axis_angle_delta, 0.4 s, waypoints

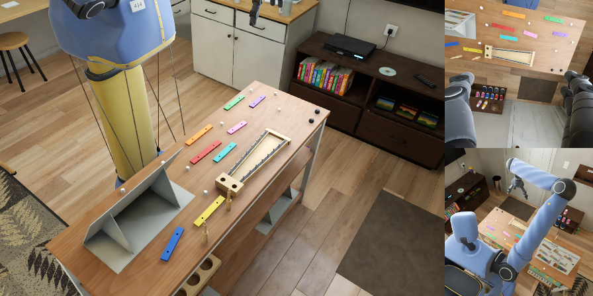R 694 7 665, 0 0 -100, 0 100 0, 152, tips 0 -92 177, 15 90 178, -15 90 178. Base. Camera 1171 -1059 1131, -37 61 -70, 85 52 1

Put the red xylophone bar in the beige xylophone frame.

position: 0.0 0.2 0.0; thumb: 0.0 0.0 0.0; index: 0.0 0.0 0.0; middle: 0.0 0.0 0.0
base: -0.1 3.6 12.6
